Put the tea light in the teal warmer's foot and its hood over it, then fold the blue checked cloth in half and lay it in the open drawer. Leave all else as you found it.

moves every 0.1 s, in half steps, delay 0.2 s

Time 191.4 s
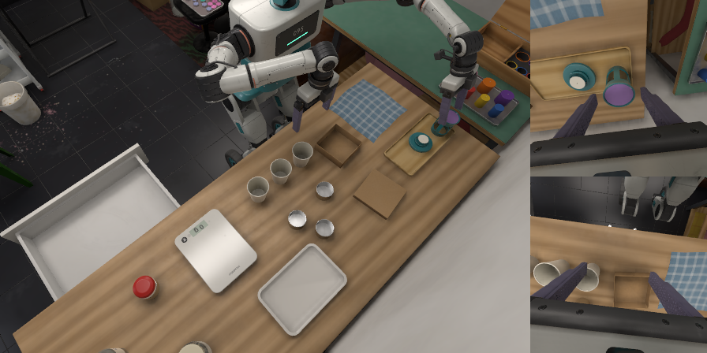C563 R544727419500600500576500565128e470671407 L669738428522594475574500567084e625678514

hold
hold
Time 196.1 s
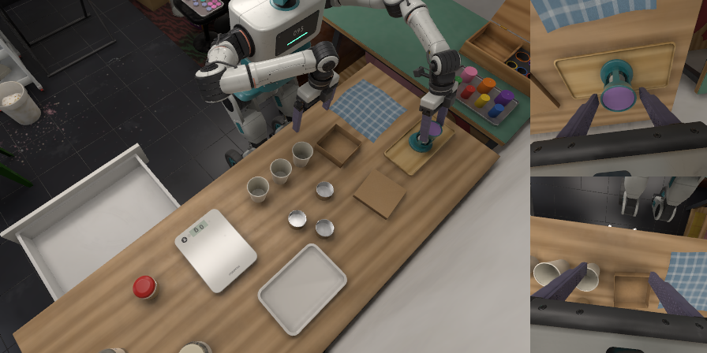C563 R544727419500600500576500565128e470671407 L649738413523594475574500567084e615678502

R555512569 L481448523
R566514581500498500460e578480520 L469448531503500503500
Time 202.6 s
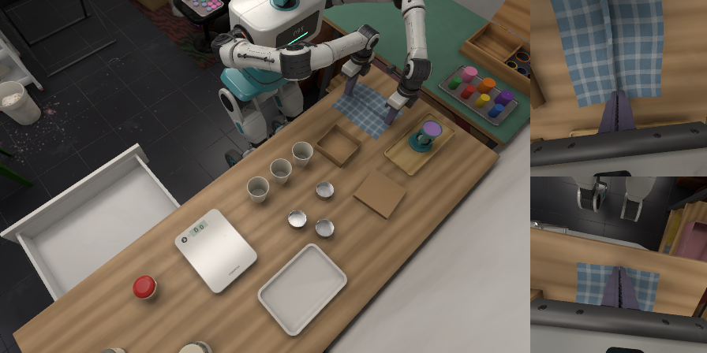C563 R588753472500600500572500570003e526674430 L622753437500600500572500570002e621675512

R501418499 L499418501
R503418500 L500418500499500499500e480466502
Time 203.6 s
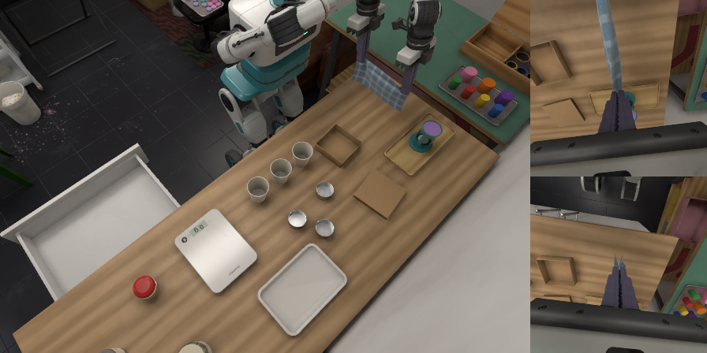C563 R591713473516597481575500566003e518653443 L622713438516597482575500566002e616657524

R501502499500500500500
R500502500
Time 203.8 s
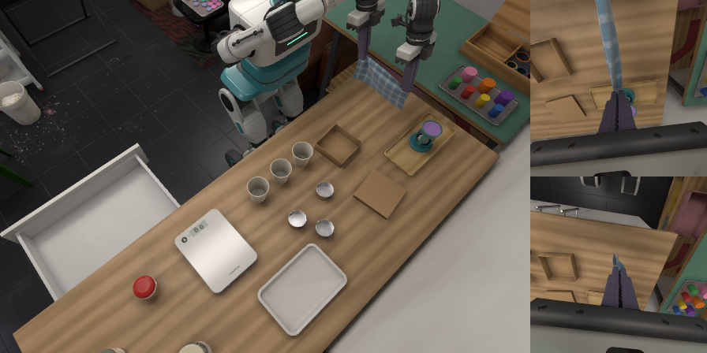C563 R591712473517597481575500566003e518653443 L622712438517596480575500566002e616656525

hold
hold
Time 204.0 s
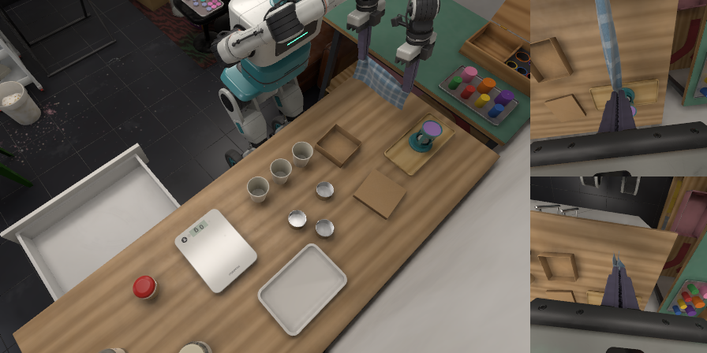C563 R591712473517597481575500566003e518653443 L622712437517597480575500566002e616656525

hold
hold
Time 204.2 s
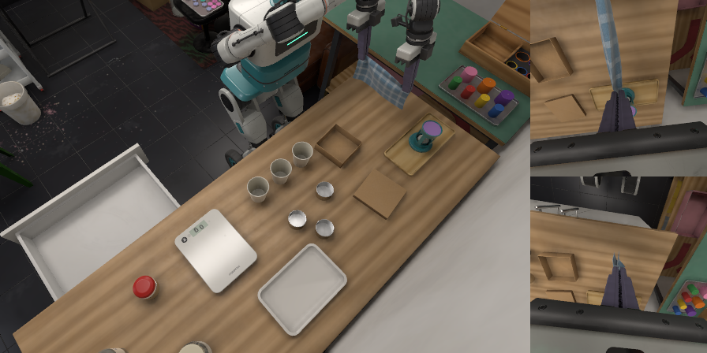C563 R591712473517597481575500566003e518653443 L622712437517597480575500566002e616656525

hold
hold
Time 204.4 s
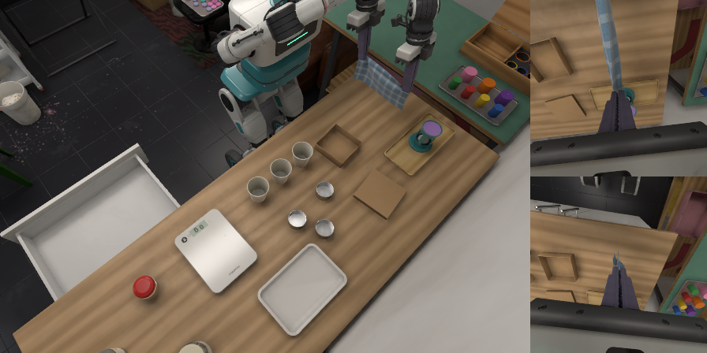C563 R591712473517597481575500566003e518653443 L622712437517597480575500566002e616656525

hold
B499500495
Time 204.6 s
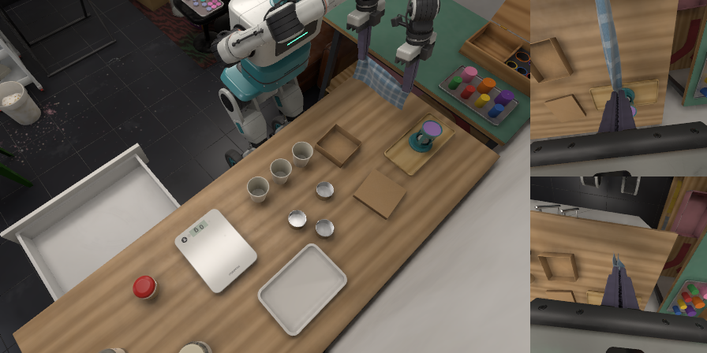C563 R591712473517597481575500566003e518653443 L622712437517597480575500566002e616656525

B498500487
B496500478
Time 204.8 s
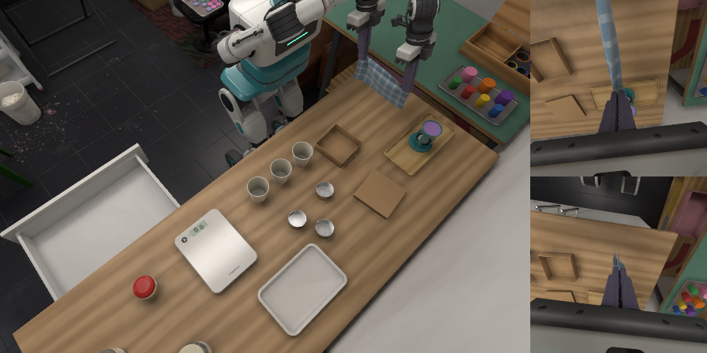C563 R591713473517597481575500566003e517653443 L622712437517597480575500566002e616656525

R499500499 L499500499501502499500 B495500469
L499500499 B494500461
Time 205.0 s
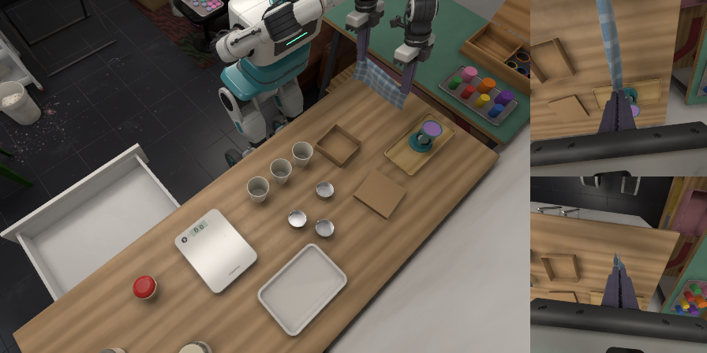C563 R588713471516597480577500563003e514653444 L619712434516597480577500564002e615656522

B493500454
L499500499 B492501447
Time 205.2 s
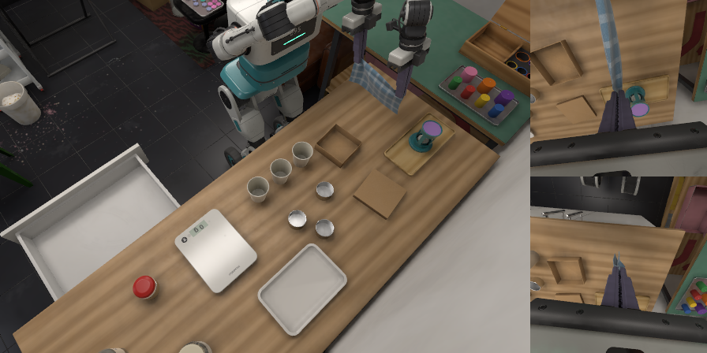C563 R584712468515597479581500559003e509653444 L612712429515597479581500558002e614656517

B491501441
B491501435
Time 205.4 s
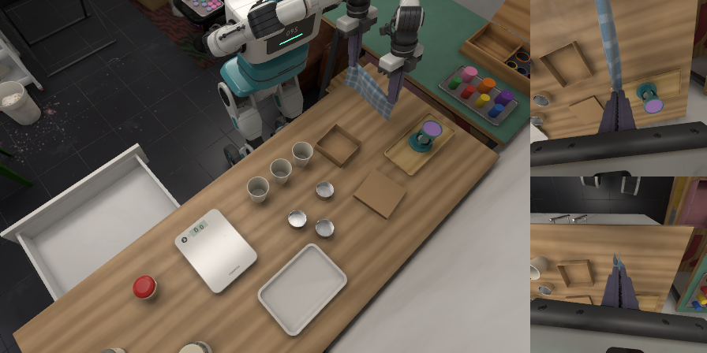C563 R577713462513597478587500550003e501653446 L600712421513597478587500550002e612656510

R497500500500502500500 B490500430
L499500499 B489500426
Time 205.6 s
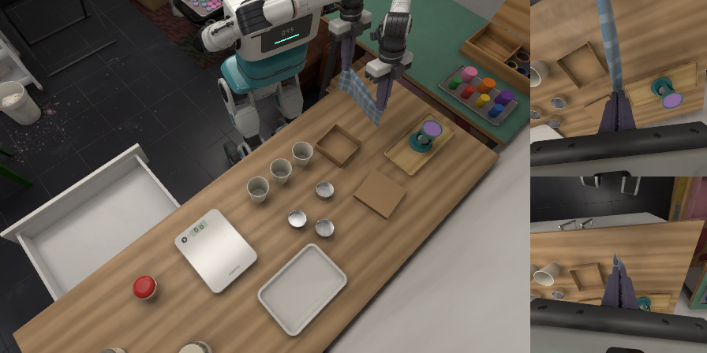C563 R571713459511597477590500544003e493653449 L591712415511597477590500543002e608656501

B488501423
R500498500 B488501420
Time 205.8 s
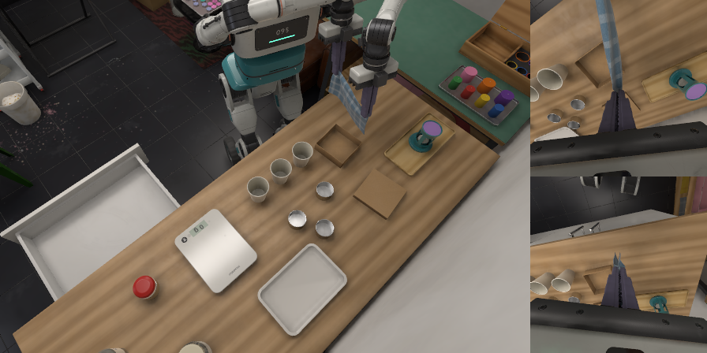C563 R561713454508597476595500532003e482653453 L577712409509597476595500533002e604656492

B488501419
B488501419
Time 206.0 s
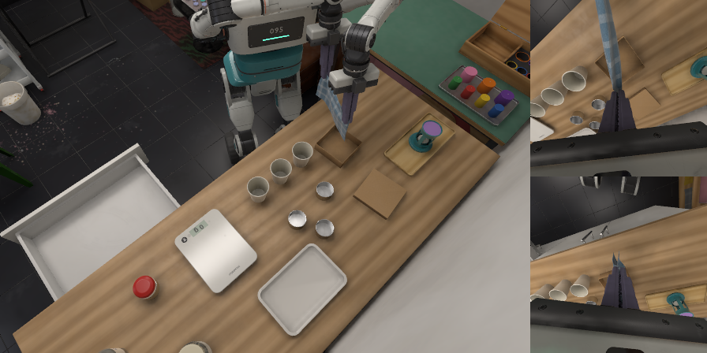C563 R551712451506597475598500520003e472653460 L561712404506597475598499521002e597656483

B488501419
B488501421
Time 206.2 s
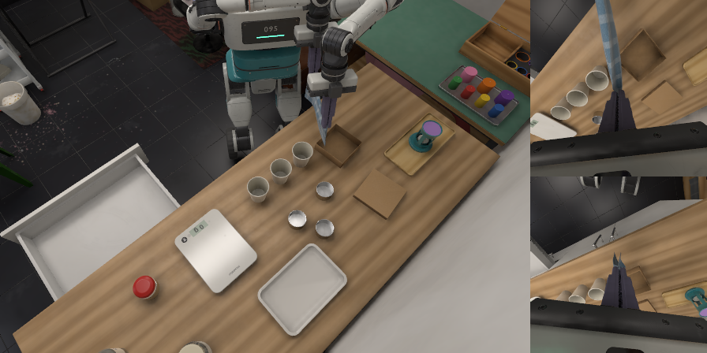C563 R539712448502597474600500508003e463653467 L543712400503597474600499508002e590656475

B489501424
B489501427
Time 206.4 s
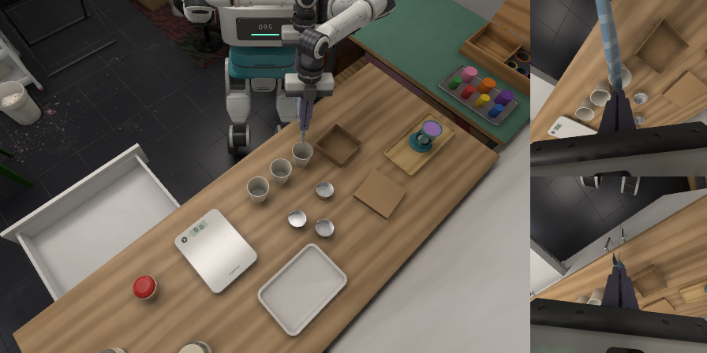C563 R528712447499597474600500496003e455653475 L526712399500597474600499496002e582656468

B490501431
B491500436
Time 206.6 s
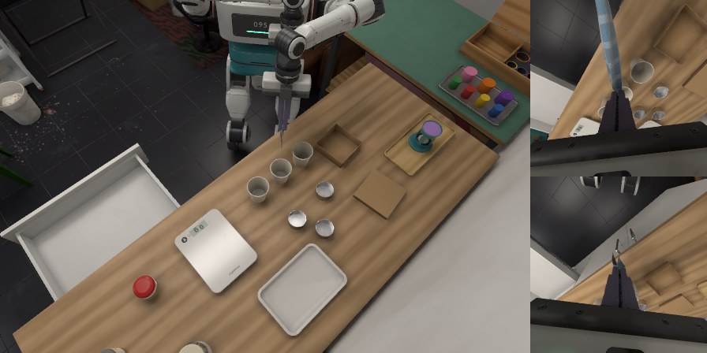C563 R518712448496597475599500484003e448653484 L511712400497597474599499485002e573656462

B492500442
B492500448
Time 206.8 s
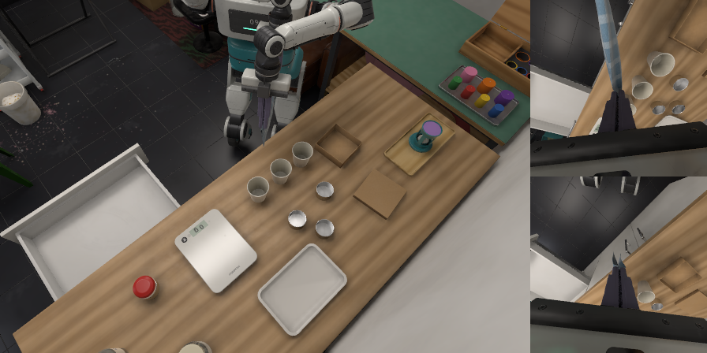C563 R509712449494597475597500475003e443653492 L497712403494597475597499475002e565656457

B493501456
L503500500 B494500464
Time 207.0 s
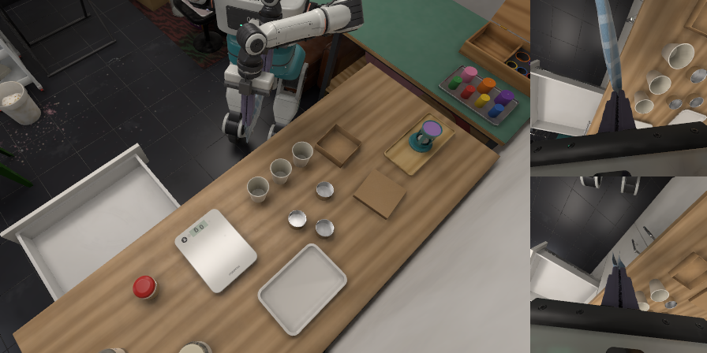C563 R500712451491597476594500465003e439653499 L484712406492597476594499466002e558656455

R503500500 B496500472
L501500499 B497500480
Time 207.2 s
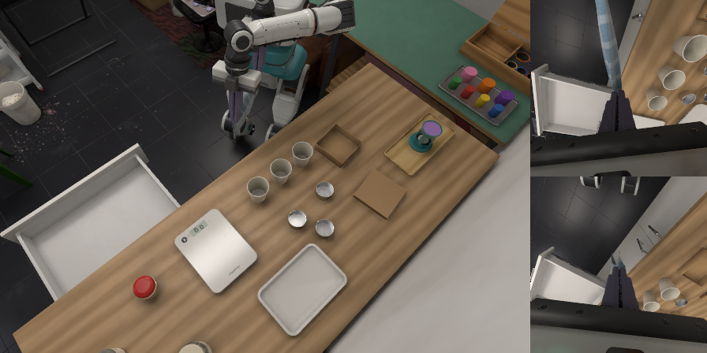C563 R497712453490597476592500461003e437653504 L479712408491597476592499462002e554656453

B498500488
R501500499 L503500500 B501500495
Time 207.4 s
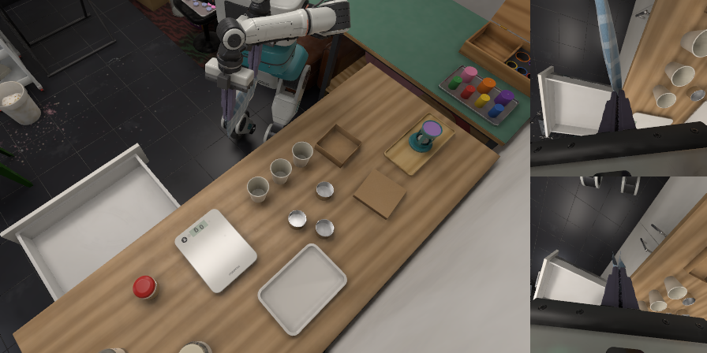C563 R494712454489597476591500458003e437653507 L474712410490597476591499459002e551656452

B507500498
B515500495
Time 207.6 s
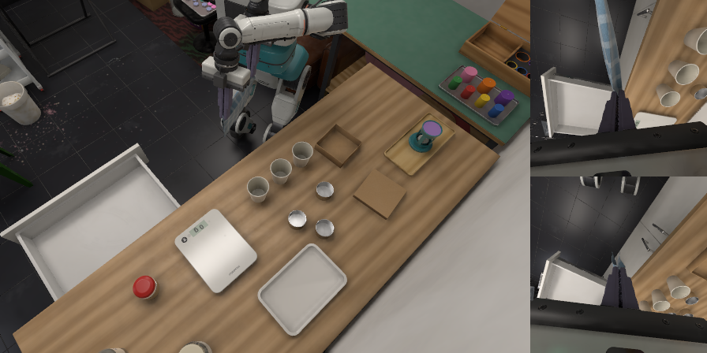C563 R493712454489597476591500458003e436653508 L473712410489597476591500458002e551656452

B524500491
L497502497 B533500487
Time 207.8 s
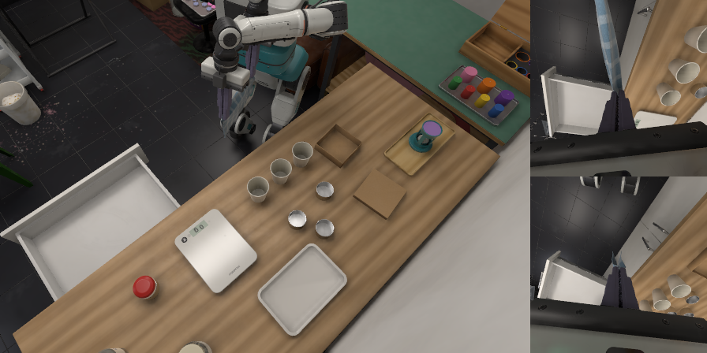C563 R492712451489597476590500457003e435653506 L472712408489596476590500457002e549656449

B541499484
B548499481
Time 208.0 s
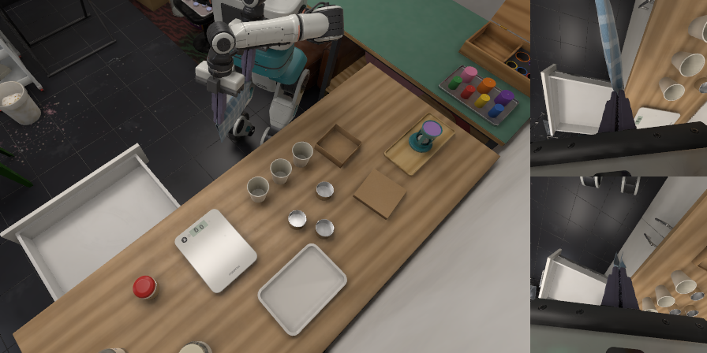C563 R487712445488597477589500455003e431653501 L466712402489596476590500456002e544656442

B554499479
B559499478
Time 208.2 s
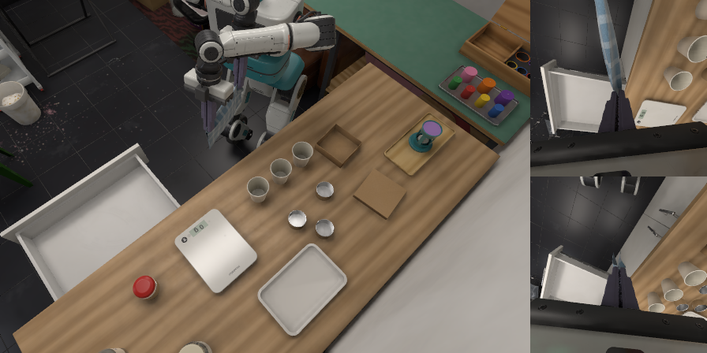C563 R479712437488597477588500453003e425653494 L457712394488597477588500453002e536656432

B563499476
L497500500 B567498474
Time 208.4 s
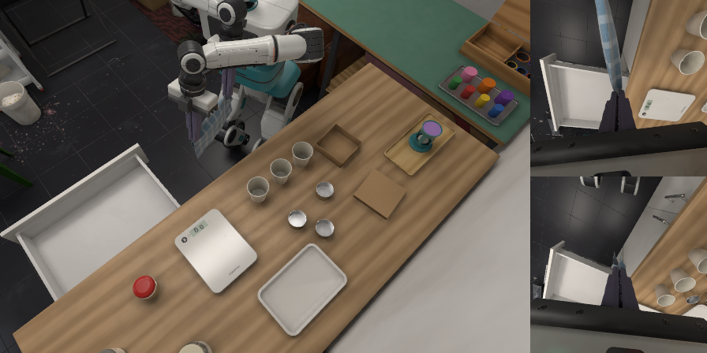C563 R470712426487597478587500450003e418653485 L446712385487597477587500450002e527656419

B568498474
B569498474
